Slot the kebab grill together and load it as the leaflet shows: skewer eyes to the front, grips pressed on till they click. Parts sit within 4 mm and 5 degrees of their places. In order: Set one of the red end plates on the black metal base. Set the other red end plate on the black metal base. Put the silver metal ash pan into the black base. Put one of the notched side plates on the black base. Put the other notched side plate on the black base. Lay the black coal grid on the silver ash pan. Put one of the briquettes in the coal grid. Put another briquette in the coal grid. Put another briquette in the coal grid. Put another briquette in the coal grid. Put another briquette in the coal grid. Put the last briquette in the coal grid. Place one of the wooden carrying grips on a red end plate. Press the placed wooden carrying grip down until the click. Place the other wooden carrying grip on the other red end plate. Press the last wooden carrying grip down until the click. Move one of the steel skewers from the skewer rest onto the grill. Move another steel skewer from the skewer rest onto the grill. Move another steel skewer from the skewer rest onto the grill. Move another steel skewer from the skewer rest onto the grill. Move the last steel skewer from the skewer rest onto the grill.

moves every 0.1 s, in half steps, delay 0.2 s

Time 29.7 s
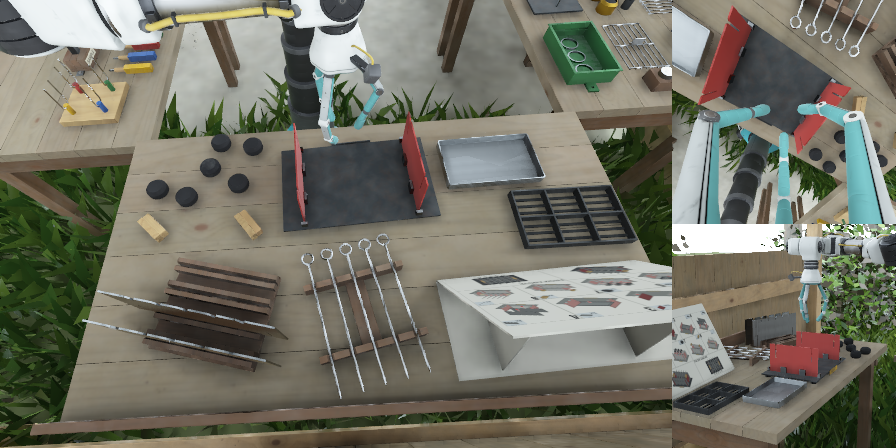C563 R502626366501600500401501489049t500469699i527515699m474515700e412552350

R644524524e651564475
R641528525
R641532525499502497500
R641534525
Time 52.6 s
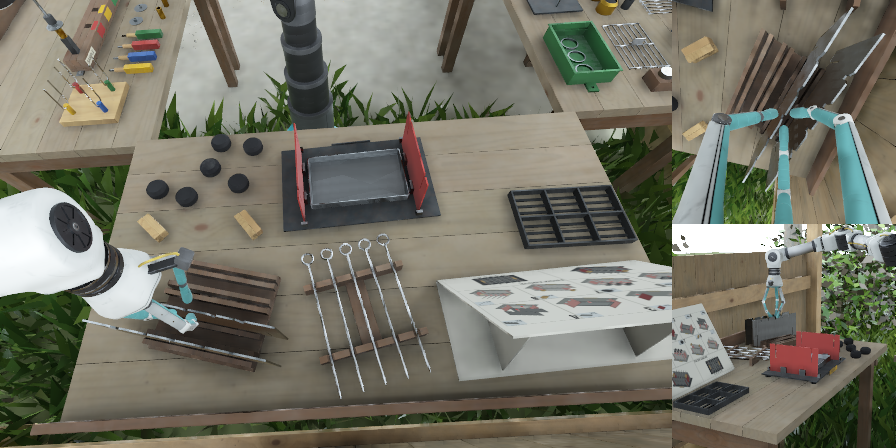C563 R433641281500600501480501402022t500483700i516509700m484509700e396545361

hold
hold
hold
R501496503
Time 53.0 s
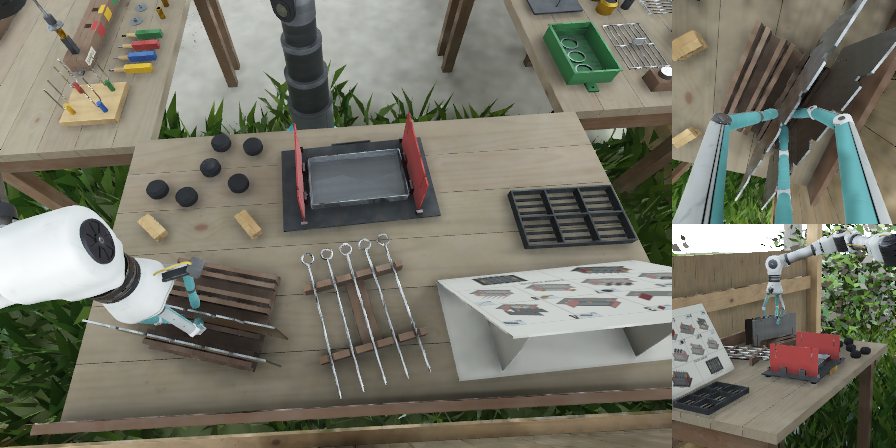C563 R433648281500600500481500402022t500483700i516509700m484509700e397546360

hold
Rt500504500i497498500m504498500
Rt500506500i495497500m505497500
Rt500506500i495497500m506497500
Rt500506500i495497500m506497500
Rt500506500i495497500m506497500
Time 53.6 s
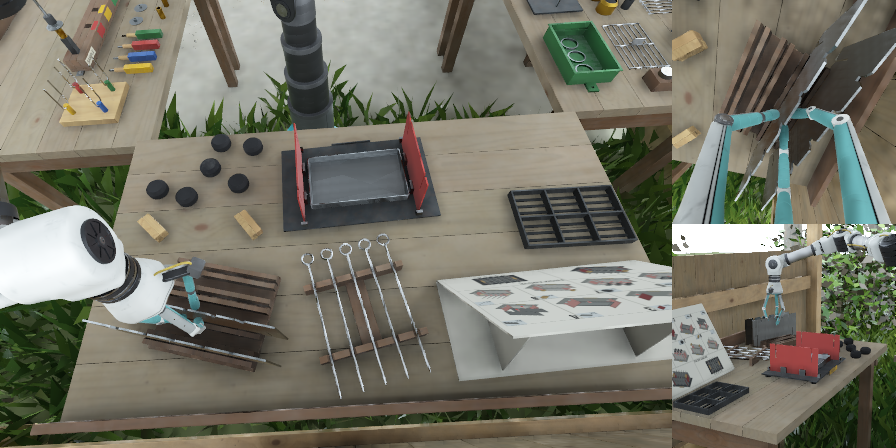C563 R433648281500600500481500402015t500487700i513507700m488507700e397546360

Rt500506500i495497500m506497500
Rt500501499i494497499m501499499
Rt500508497i491494496m508494496
Rt500522491i477485488m524484487
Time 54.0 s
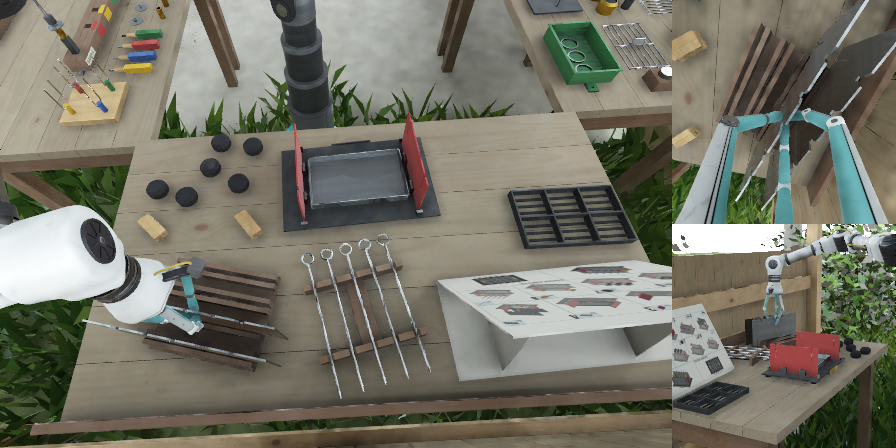C563 R433648281500600500481500402004t500492701i508505700m494505701e397546360

Rt500534483i465478477m538477476
R501494503t500537480i461475473m541475472
R501480503t500535482i460475473
R501460503i460475473
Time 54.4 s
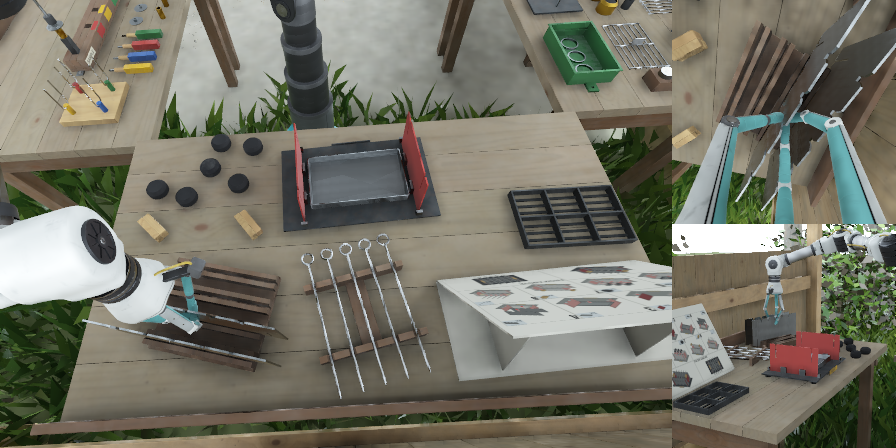C563 R433648281500600500481500402000t500494699i504504699m497504699e397546360

R501432505e496496502
R502408508e490494508
R509386519
R518378532500498500500
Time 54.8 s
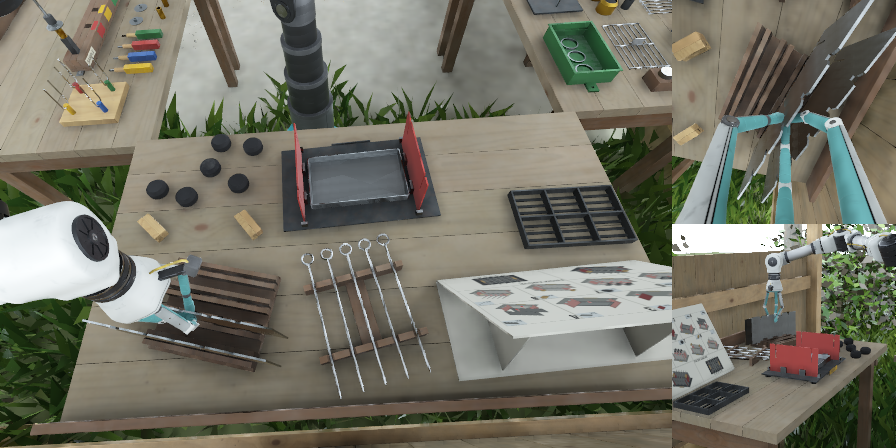C563 R433644281500600500481500402000t500495699i504504699m497504699e396545360

R536382554500496500500
R550392573500494500500
R564410593500492500500
R573424605500492500500e480482523
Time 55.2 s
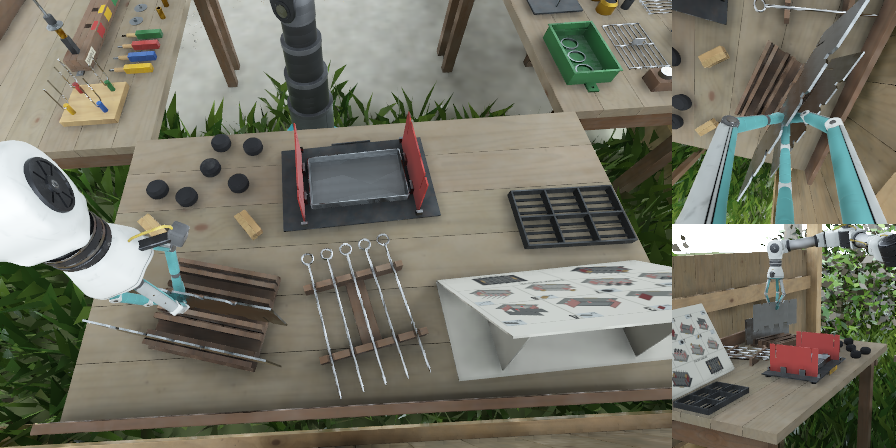C563 R437627285500600500482500402000t500495699i504504699m497504699e393542364

R578440616502492501500e481488521
R583454619501492498500e486494515
R586464622501490498500e491494511
R586474625501490498500e497496505
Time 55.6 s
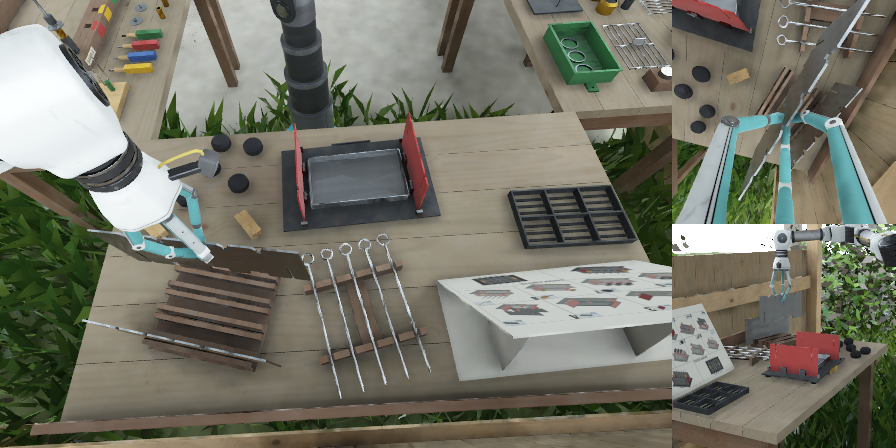C563 R447616301500600499486499401000t500495699i504504699m497504699e388537369

R586480625503490499500e501500498
R586484625502490501500
R586488625503490499500
R585492624501490498500
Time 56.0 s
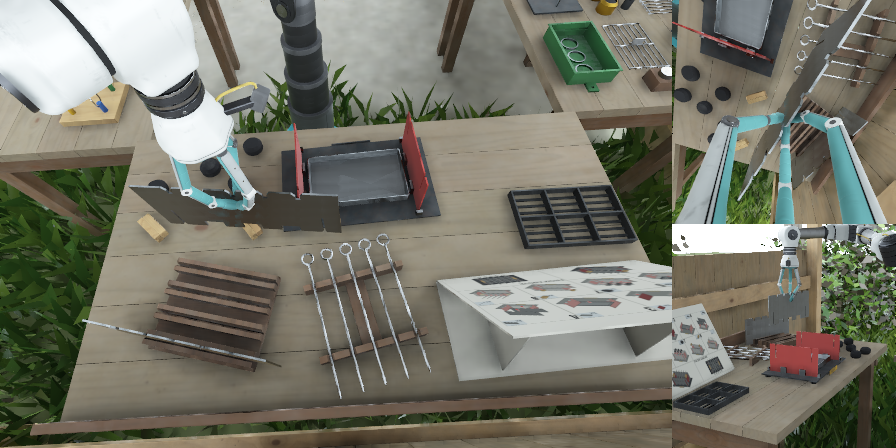C563 R461613320500600500491500400000t500495699i504504699m497504699e387536371

R585494624501490498500
R586494625501490498500e532520465
R586496625502490501500e545534452
R586496625502488501500
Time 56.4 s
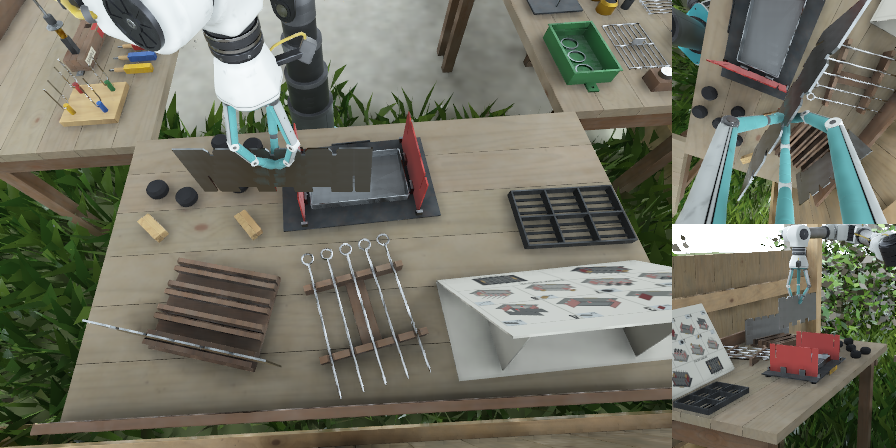C563 R474613339500600500497500400000t500495699i504504699m497504699e389536368

R586496622500488500500
R585494624501490498500
R585494624501490498500
R583494623503490499500
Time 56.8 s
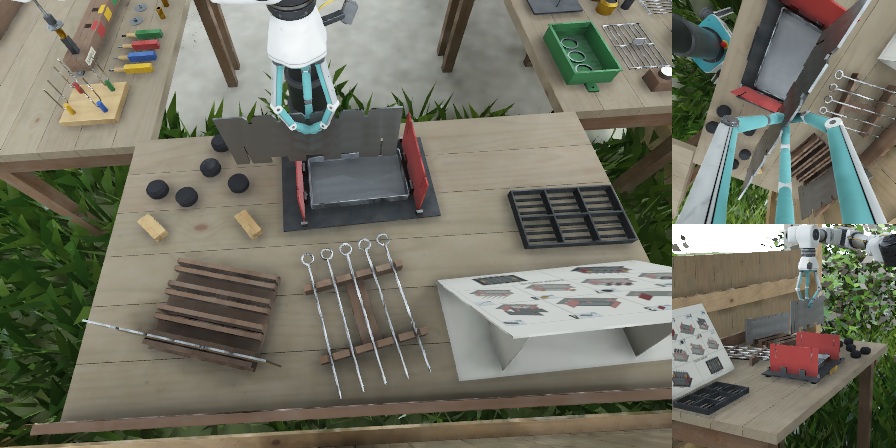C563 R488614357500600500503500400000t500495699i504504699m497504699e398542360

R576496612500490500500
R566496597500492500500
R550496573
R532498552
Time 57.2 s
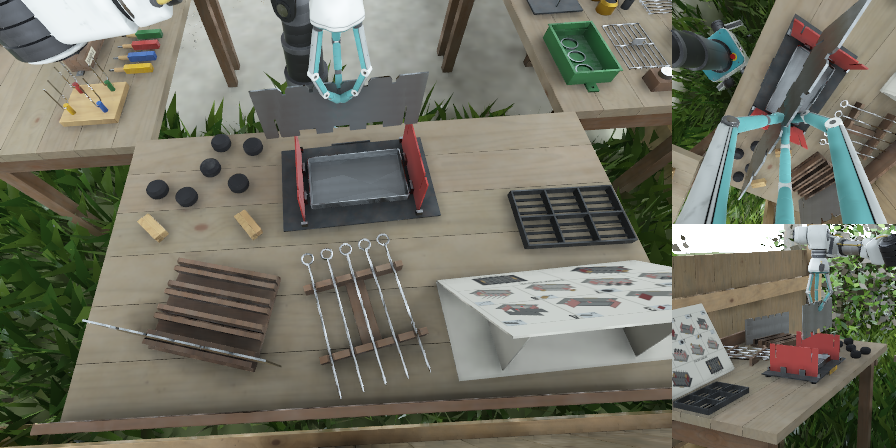C563 R501614376500600500508500400000t500495699i504504699m497504699e416553349

R517496531500498500500
hold
hold
hold
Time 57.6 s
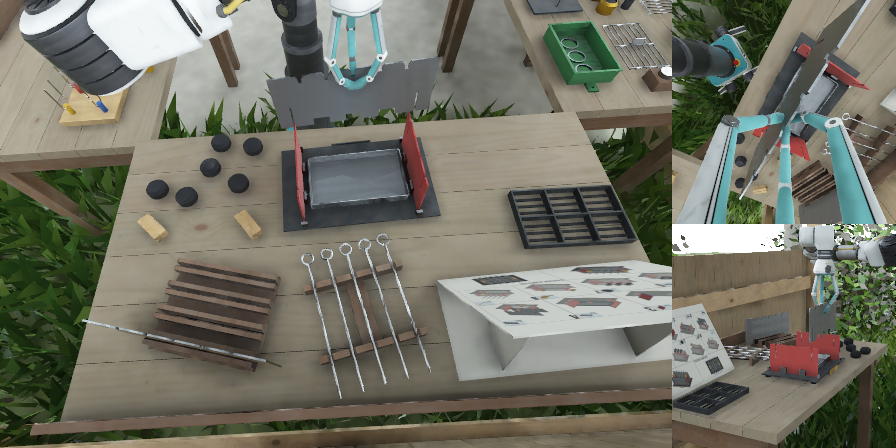C563 R506615383500600500510500400000t500495699i504504699m497504699e429561344

hold
hold
hold
R497494505
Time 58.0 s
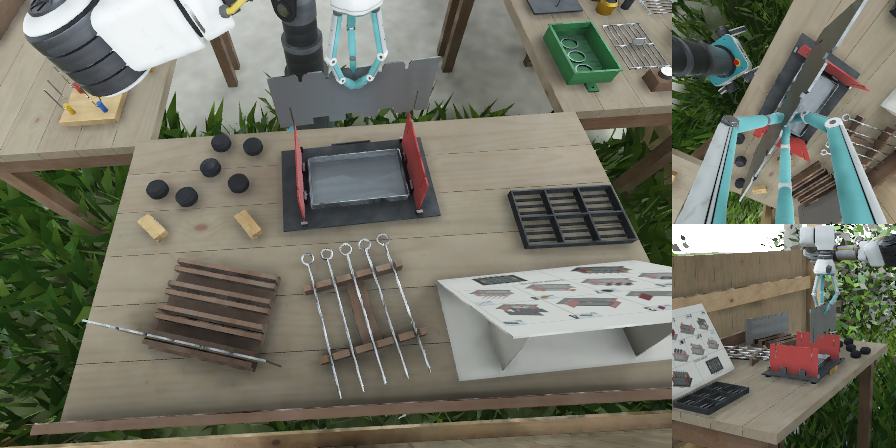C563 R506615383500600500510500401000t500495699i504504699m497504699e430561344

hold
hold
hold
hold
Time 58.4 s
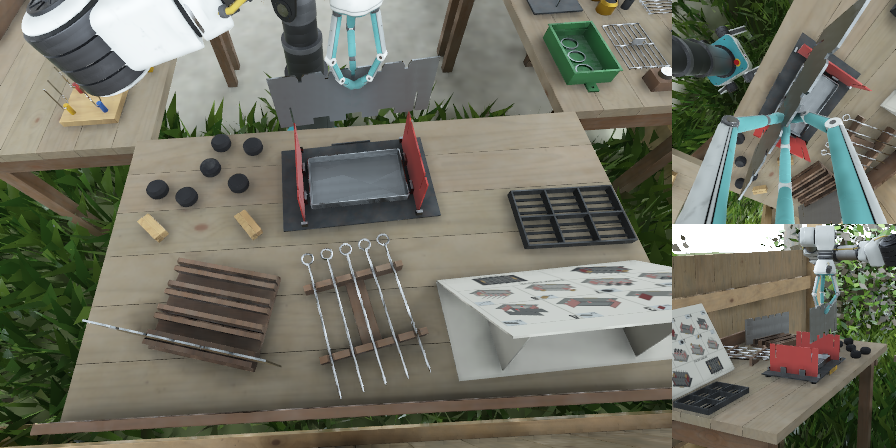C563 R506615384500600500510500401000t500495699i504504699m497504699e430561344

R501506503500502500500
R499522502
R499534502
R499538502500502500500
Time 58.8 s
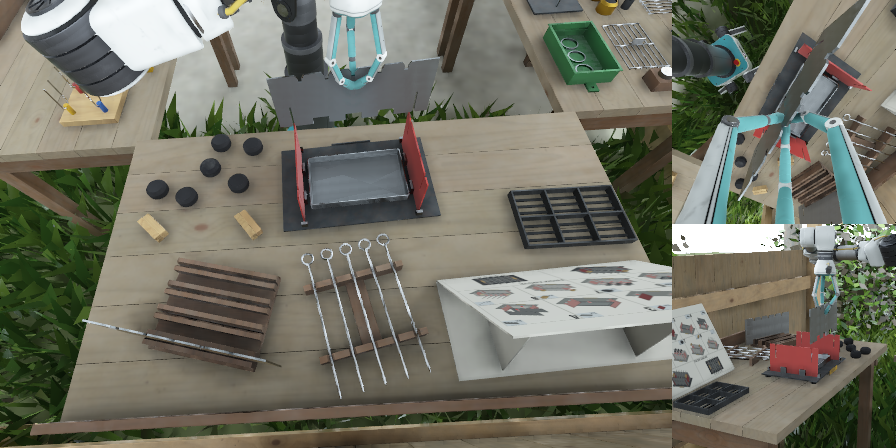C563 R506616384500600500510500400000t500495699i504504699m497504699e430561344

R498540503
R500544504
R500544504
R500542504
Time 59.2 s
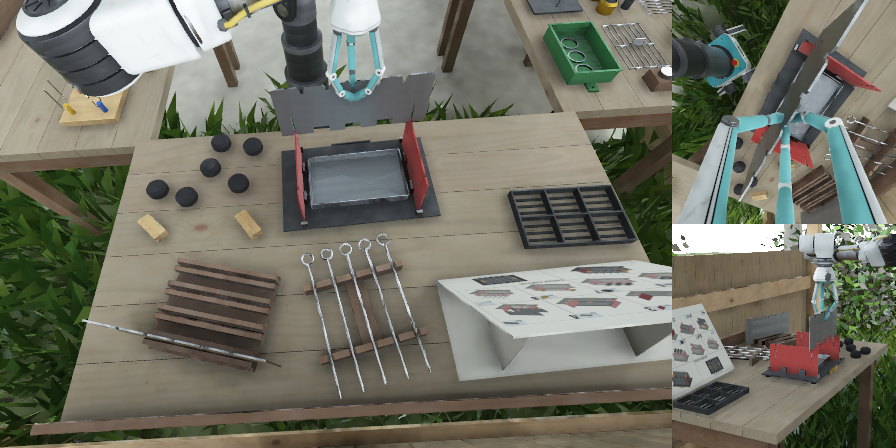C563 R506623383500600500509500400000t500495699i504504699m497504699e428562344

R500526504
hold
hold
hold
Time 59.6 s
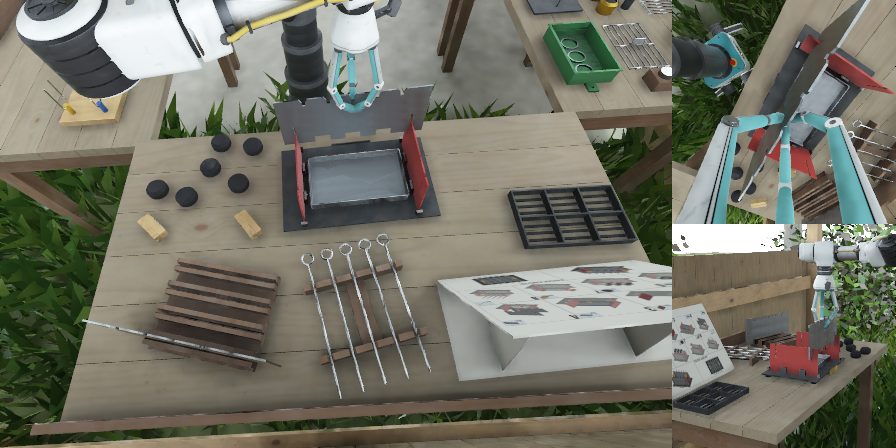C563 R506630383500600500509500400000t500495699i504504699m497504699e427563345

hold
R500502504
R500510504
R500516504
R500516504
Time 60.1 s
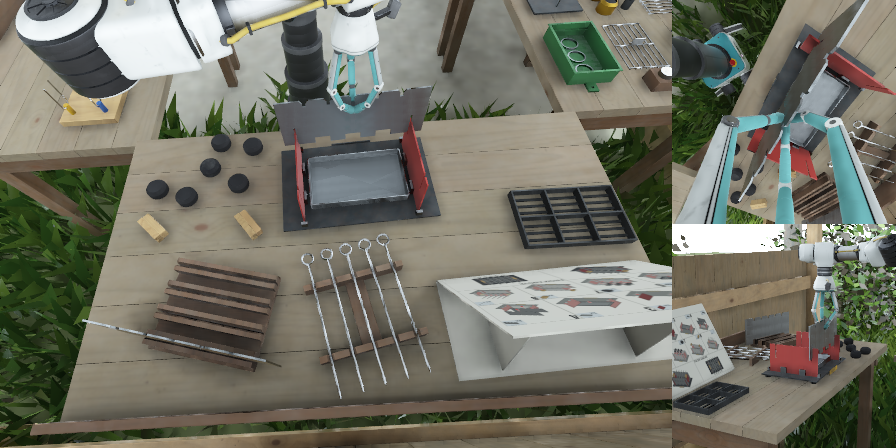C563 R506631383500600500509500400000t500495699i504504699m497504699e427563345

R500514504
R500514504
R500518504
R500526504
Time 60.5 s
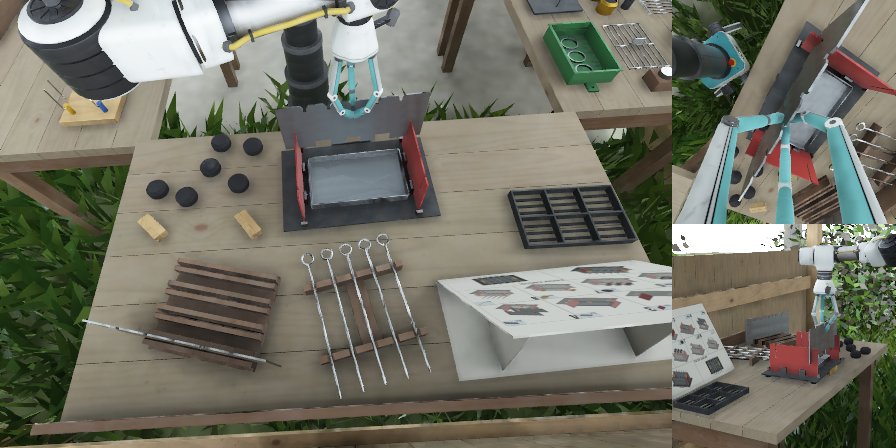C563 R506635384500600500509500400000t500495699i504504699m497504699e427563345

R499538506
R499548506
R499548506
R499540506
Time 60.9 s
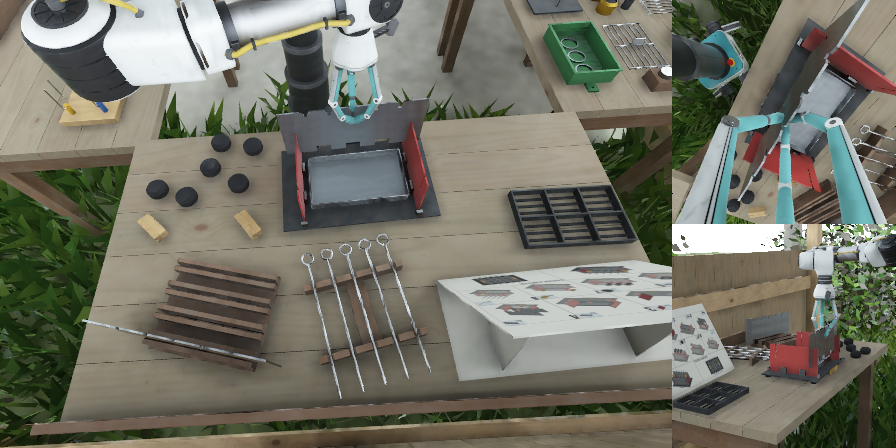C563 R506640384500600500509500400000t500495699i504504699m497504699e427564345

R499524506
hold
hold
R498494503
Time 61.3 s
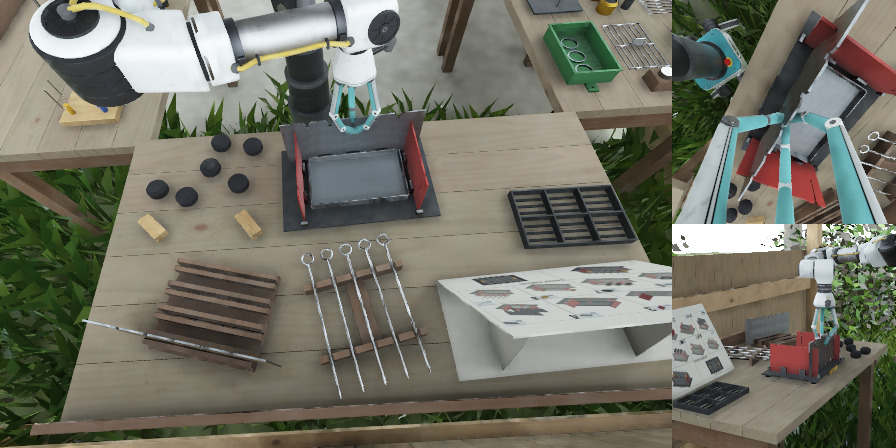C563 R506647384500600500509500400000t500495699i504504699m497504699e427566345

hold
hold
R500498504t500518493i479486489m522486489
R500494504t500501500i500500501m500500501
R500480504t500499500i501500500m499500500
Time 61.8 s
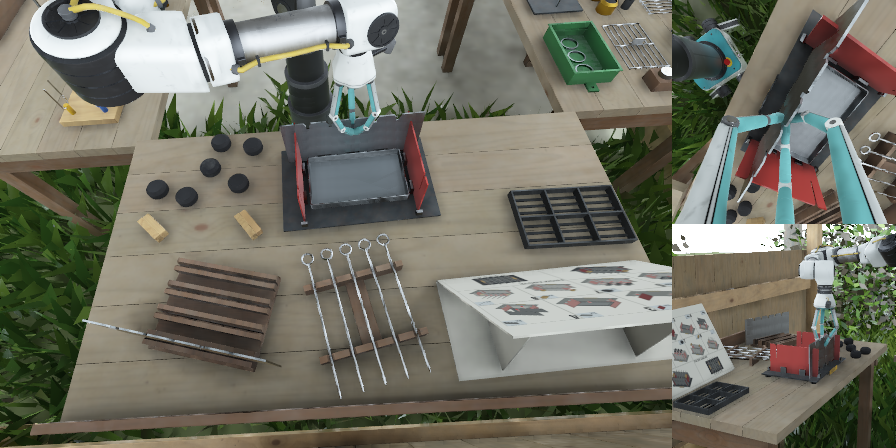C563 R506648384500600500509500400000t500495699i504504699m497504699e427566345

R501460503t500499499i501500499m499500499
R499434502t500499499i501500499m499500499
R498412499t500498499i501500499m499500499
R489406491t500491500i507503500m491504500
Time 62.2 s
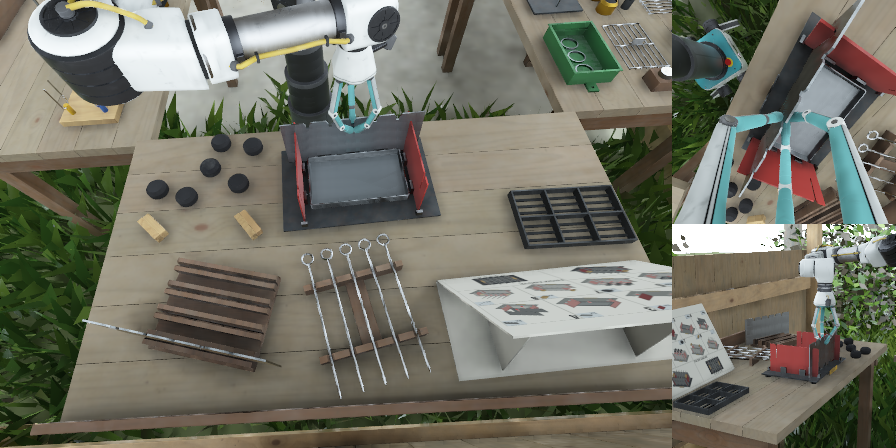C563 R506645384500600500509500400004t500492699i506506699m495506699e427566345

R481408477500502500500t500491501i508503500m491503500
R465418454500504500500
R450430431500506500500
R435444409500508500500e382412554
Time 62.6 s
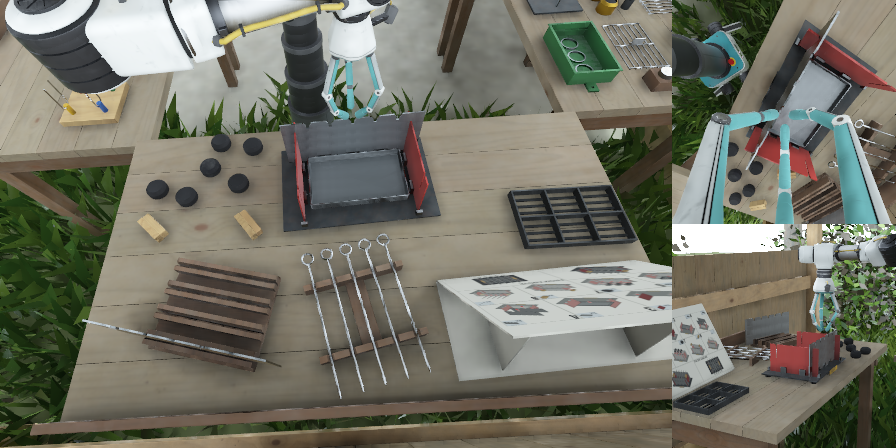C563 R504631382500600500508500400020t500483699i513509699m486509699e425562345

R425460395500508500500
R418474387500510500500
R416484383500510500500
R414492382500510500500
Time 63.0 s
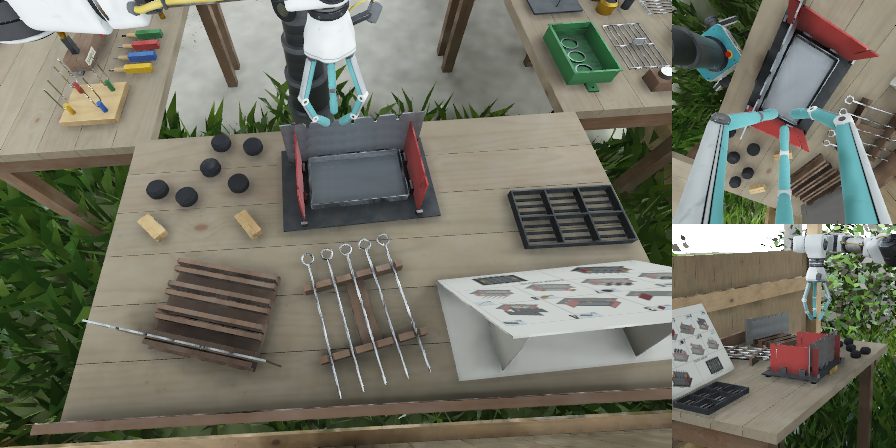C563 R495623368500600500504500400022t500483699i515509699m485509699e409549352

R415500380499510502500
R414504382499508502500
R413506379497508501500e456474544
R413506379498510499500
